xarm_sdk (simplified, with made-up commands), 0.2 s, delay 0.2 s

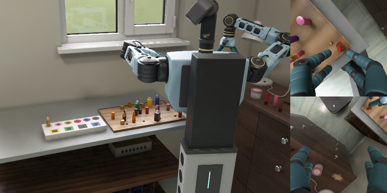R 422 -241 1121, 0 0 -100, 57 82 0, 112, tips 19 -66 131, 19 66 131, -19 66 131, -19 -66 131. L 390 8 879, 0 0 -100, -46 -89 0, 28, tips 19 22 131, 19 -22 131, -19 -22 131, -19 22 131. Base. Camera -1201 407 1552, 92 -12 -36, -11 -99 3
right.set_servo_cartesian([422.2, -241.3, 1120.9, -179.9, -0.2, 144.9])
right.set_gripper_position(850)
right.move_thumb(18.6, -65.9, 131.2)
right.move_index(18.6, 65.7, 131.2)
right.move_middle(-18.6, 65.7, 131.2)
right.move_ring(-18.6, -65.7, 131.2)
left.set_servo_cartesian([390.3, 8.0, 879.4, -179.9, 0.1, -27.2])
left.set_gripper_position(210)
left.move_thumb(18.6, 21.9, 131.3)
left.move_index(18.6, -21.9, 131.1)
left.move_middle(-18.6, -21.9, 130.8)
left.move_ring(-18.6, 21.9, 131.3)
base.move(0.0, 0.0, 0.0)

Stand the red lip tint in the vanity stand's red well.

right.set_servo_cartesian([422.3, -241.4, 1120.8, -179.8, -0.1, 144.9])
left.set_servo_cartesian([389.1, 8.9, 877.5, -179.9, 0.1, -27.2])
left.set_gripper_position(206)
left.move_index(18.6, -21.6, 131.2)
left.move_middle(-18.6, -21.3, 130.9)
left.move_ring(-18.6, 21.7, 131.1)
base.move(-0.1, 0.1, 0.0)
